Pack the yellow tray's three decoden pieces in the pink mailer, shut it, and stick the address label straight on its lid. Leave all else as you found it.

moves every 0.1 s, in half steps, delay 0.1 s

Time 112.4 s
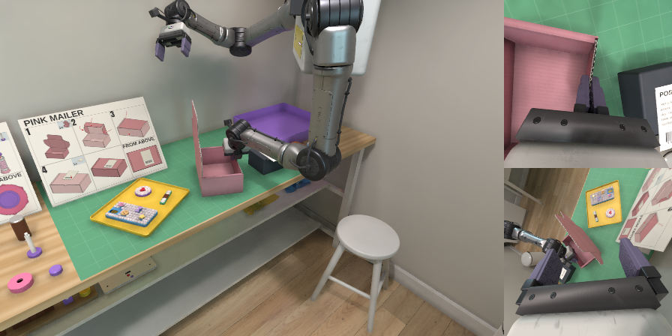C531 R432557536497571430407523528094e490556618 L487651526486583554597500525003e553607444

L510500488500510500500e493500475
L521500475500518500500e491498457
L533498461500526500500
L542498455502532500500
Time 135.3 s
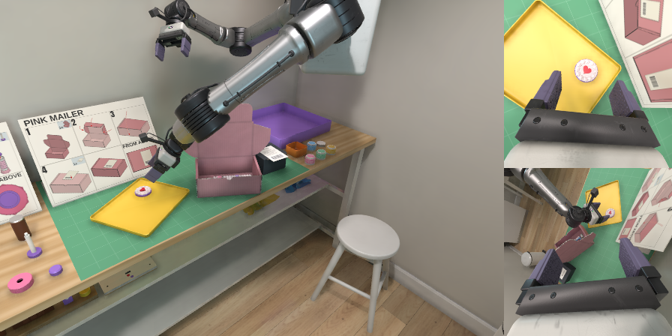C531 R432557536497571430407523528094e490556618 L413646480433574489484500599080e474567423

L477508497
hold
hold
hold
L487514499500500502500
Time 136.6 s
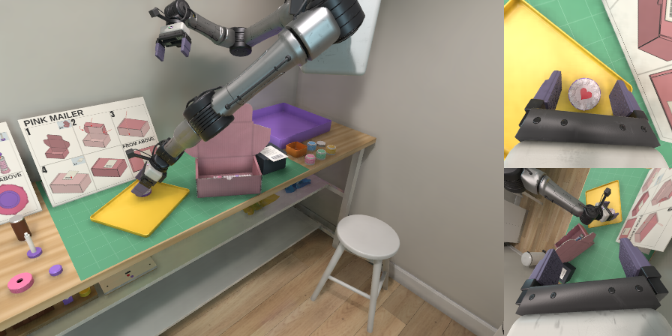C531 R432557536497571430407523528094e490556618 L404660479432573489484500599072e477574438

L500506500
hold
hold
hold
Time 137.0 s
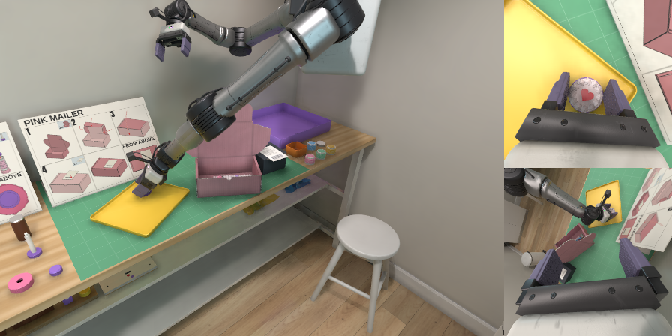C531 R432557536497571430407523527094e490556618 L404661479432573489484500599056e477574438

L507478503
L517454505
L534442507
L556444515e490476443
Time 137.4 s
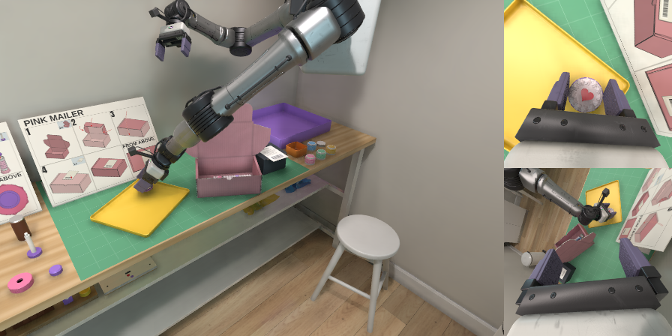C531 R432557535497571430407523527094e490556618 L408653480432573489484500599056e475571430

L573448519e496482450
L584452521500500500500e504490458
L588456523e508496468
L590462522e508500478
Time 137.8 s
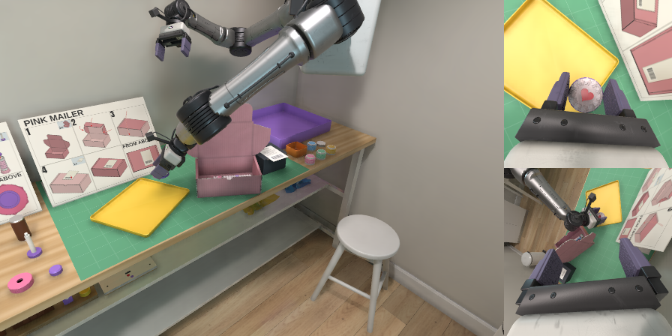C531 R432557536497571430407523527094e490556618 L425642484432573489484500599056e475568421

L594466519500500500500
L594468519
L596476521
L599484522
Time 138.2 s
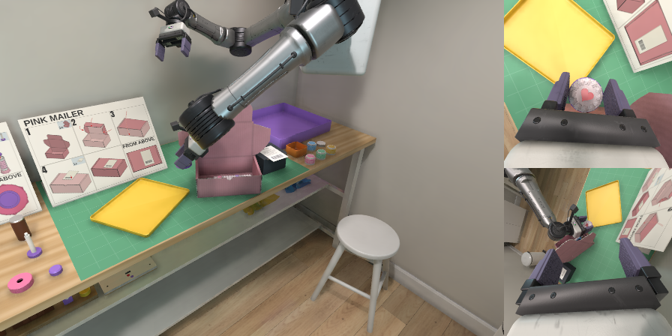C531 R432557536497571430407523527094e490556618 L443636488432573490484500599056e477569418

L601490522
L601494522
L597498523
L590502522e522532528
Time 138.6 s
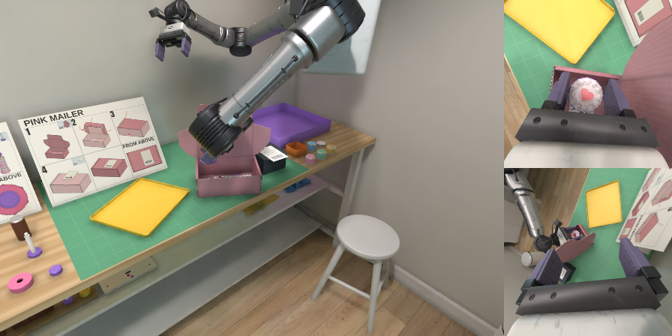C531 R432557536497571430407523527094e490556618 L468634494432573490484500599056e483578422

L573502518
L552500514
L526500507
hold
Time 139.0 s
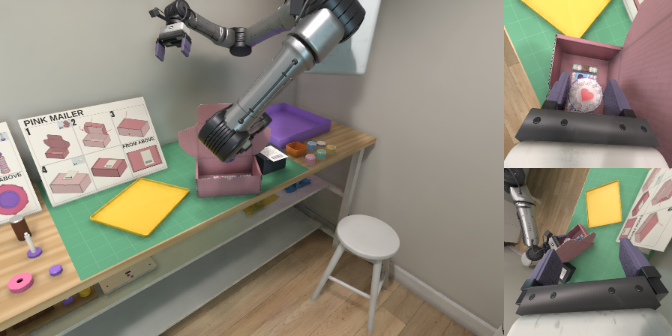C531 R432557536497571430407523527094e490556618 L480634497432573489484500599056e487582426

hold
hold
L500526500
L500552500502500498500
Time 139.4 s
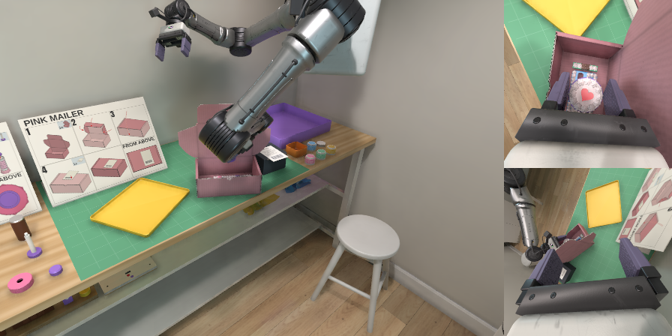C531 R432557536497571430407523527094e490556618 L479636497432573489484500599056e487583426

L502570500
L502574500
L500560502500500500500
L500540500
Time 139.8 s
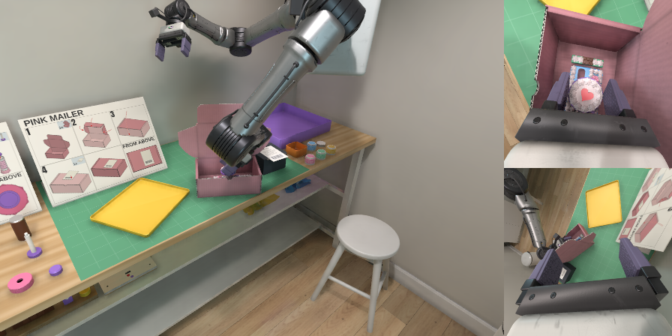C531 R432557536497571430407523528094e490556618 L480651497433573489484500599056e492587428

L500530500
L502524500500500500514
L502514500
L500506500
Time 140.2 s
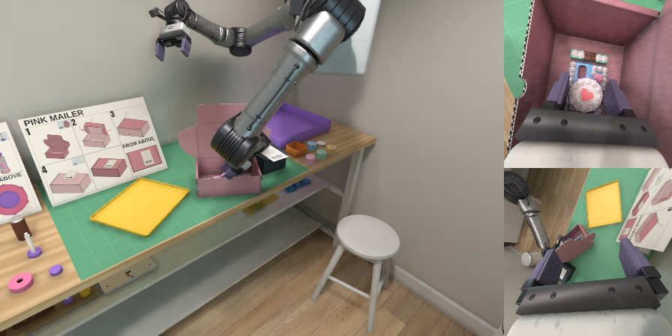C531 R432557536497571430407523528094e490556618 L480656497433573489484500599056e493588429

hold
hold
hold
hold
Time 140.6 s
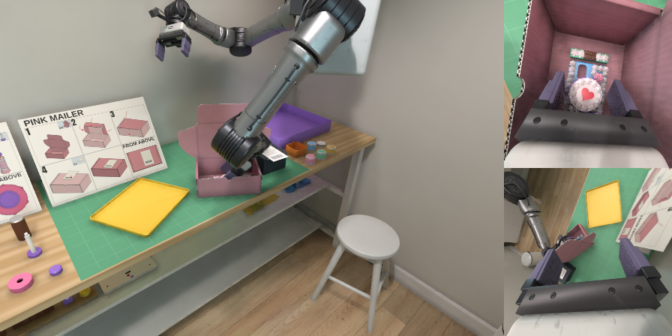C531 R432557536497571430407523527094e490556618 L480656497433573489484500599070e493588429

hold
L500472500
L500442500500502500500e477480486
L499420496502506502500e469470478
L499410494505510503500
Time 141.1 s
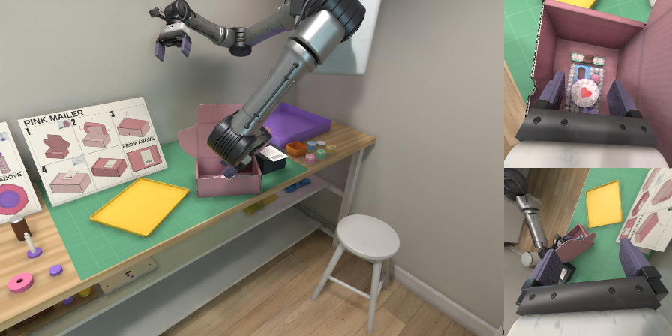C531 R432557536497571430407523528094e490556618 L480645497432573492486499599070e489585426

L502422491506512507500
L504446491506512511500
L503474493
hold
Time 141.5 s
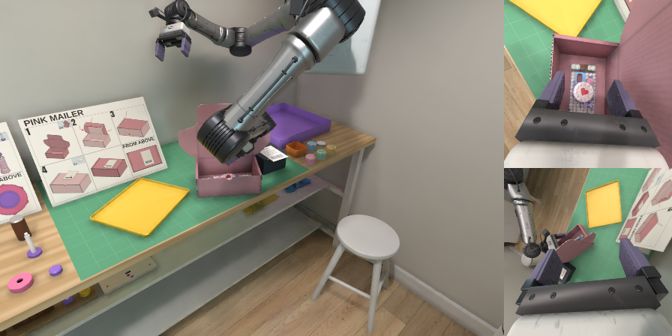C531 R432557535497571430407523527094e490556618 L481633495428570500494494600070e486580421

hold
hold
L500498500
R500492500e500492500 L500492500e498490500
R500478500e500478500 L500478500e500476500
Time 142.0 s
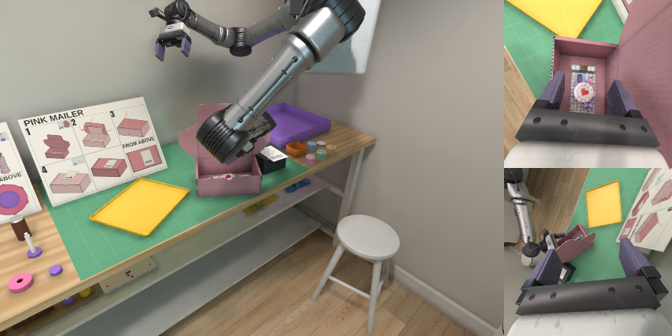C531 R432557536497571430407523528094e490555618 L480633495428570499494494600070e486579421

R500462500e500462500 L500464500e500462500
R500452500e498454500 L500452500e500456498
R500444500e496452501 L500444500e497454496
R500452500e498456500 L500452500e498456498
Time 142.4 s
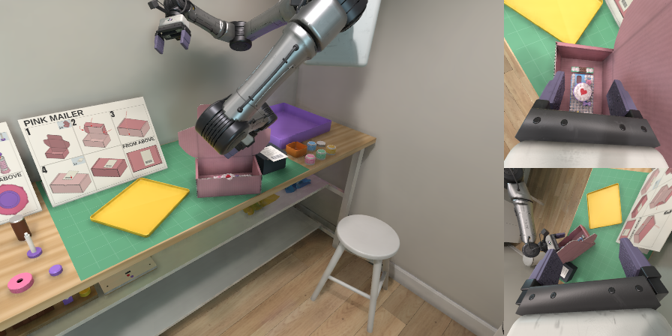C531 R432548536497571430407523528094e490546618 L480624495428570500494494600070e486570421

R500458500e500458500 L500458500e500458500
R500460500e500458500 L500460500e500458500
R500460500e500460500 L500460500e500458500
R500460500e500460500 L498460500e500458500
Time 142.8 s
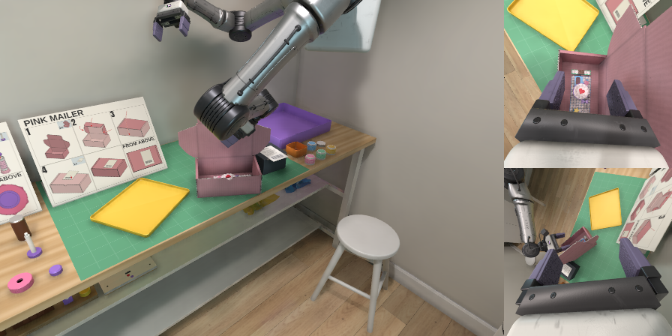C531 R432538536497571430407523528094e490537618 L480614495428570500494494600070e485561421

R500462500e502460500 L500462500e502460500
R500470500e504464499 L500472500e504462501
Re504480499 L500486500e502478500
R500498500 Le500494500
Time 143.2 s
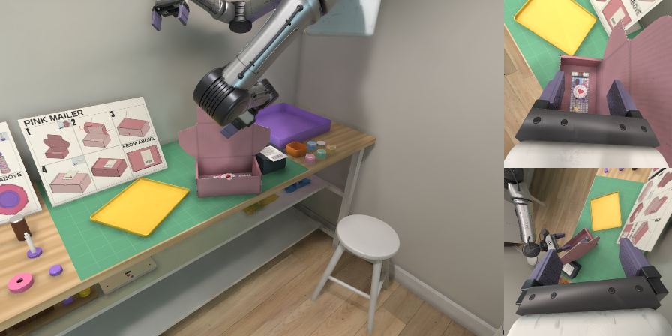C531 R432531536497571430407523527094e490530617 L480607495428570499494494600070e486554421

hold
hold
hold
hold
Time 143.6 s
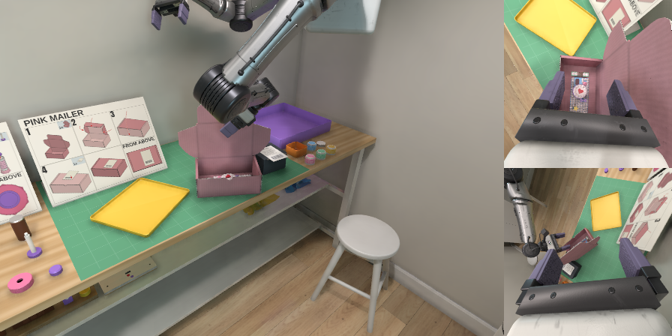C531 R432531536497571430407523527094e490530618 L480607495428570499494494600070e486554421

B500500507
B500500521
B500500538
B500500552
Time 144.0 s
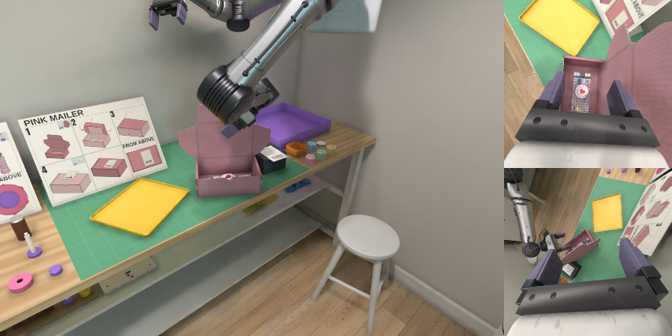C531 R430531528501571430405523522094e483530613 L481607490428570495488494599070e491554417

B500500561
B500500566
B500500566
B500500561
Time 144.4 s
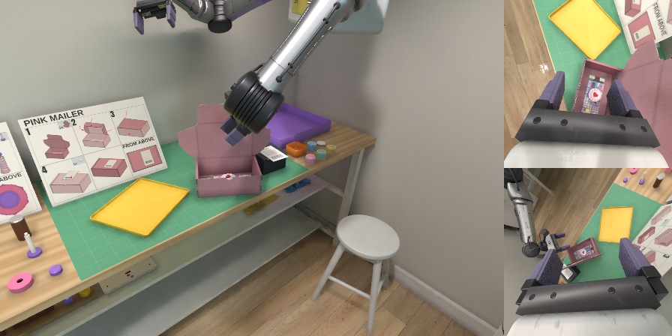C531 R427531502515571431403523503094e463530596 L485607475431570481469494595070e509554405

B500500550
B500500536
B500500520
hold
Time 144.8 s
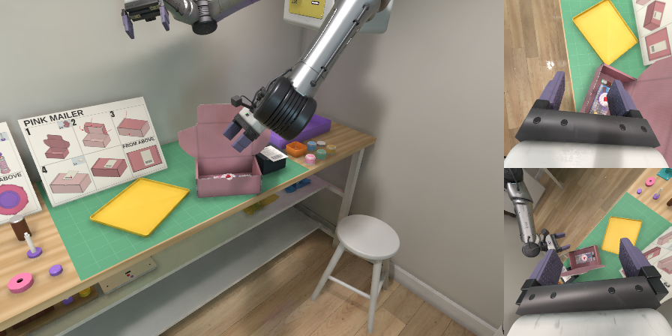C531 R428531487523571433403523492094e453530584 L488607466433570473458494591070e520554400

hold
hold
hold
hold
R500506502504506497460 L509504494506504499460
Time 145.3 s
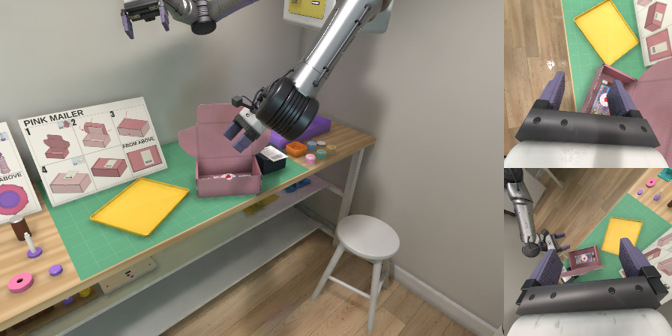C531 R428531487522571433403523492094e453530584 L488607467433570474458494591070e520554400

R501514504509512496460 L520508488514510497500
R501522504513518493460 L532510479522516496500
R499526506517522492500 L538512476525520495500
R502530508519524492460 L544514477528520496500
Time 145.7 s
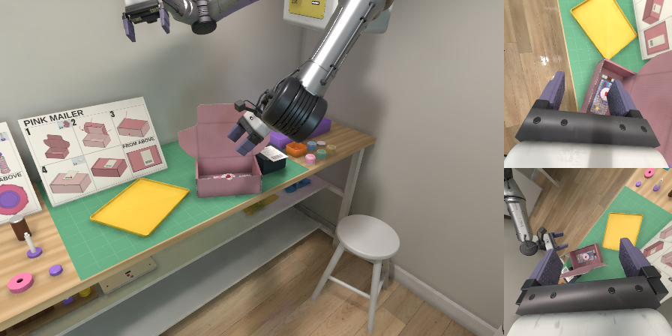C531 R428534488518575437404527504087e453530585 L493609463433574488466484593067e526550389

R502532510518526490460 L549514480528522496500
R502534510518526490460 L556512484528522498500
R502536510519524492465 L558510486529522500500
R502538512519524492500 L568510494527524503500
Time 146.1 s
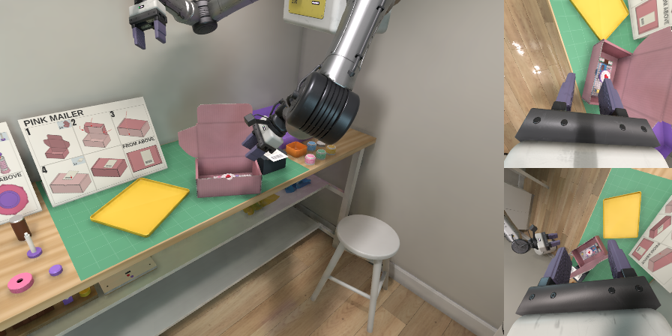C531 R428541490512582445409531526051e454530586 L505611459435574514480465592031e538544376

R502538512519526492500 L578508500524524507500e586496464
R504542511519526492500 L584504513519520512500
R507546513518526490500 L587502525514516518500
R505546515518526490500 L584496540507510523500e577536517
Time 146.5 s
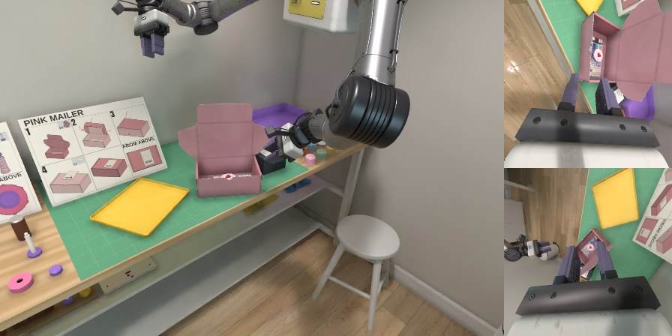C531 R429551492508589455418532548030e455532586 L522613461434566537498450587030e555546371

R505550515521526492500 L582492550500504529500e580550532
R505556515521524492500 L578490559494500530500
R505558515519524492500 L569488567490496531500
R508562519519526494500 L561488575486492530500
